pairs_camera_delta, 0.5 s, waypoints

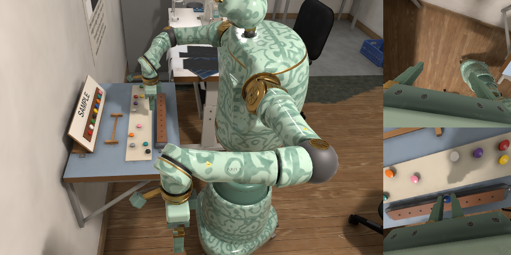R -174 -96 1355, -3 77 64, -9 -64 76, 19. L -37 234 742, -3 77 64, -12 -64 76, 110. Base. Camera 1712, 3 -77 -64

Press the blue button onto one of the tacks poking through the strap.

R: position x=+29 y=-10 z=+15 rotation rx=+0.1 ry=+0.3 rz=-0.3 grip=-18 | L: position x=+0 y=+0 z=+0
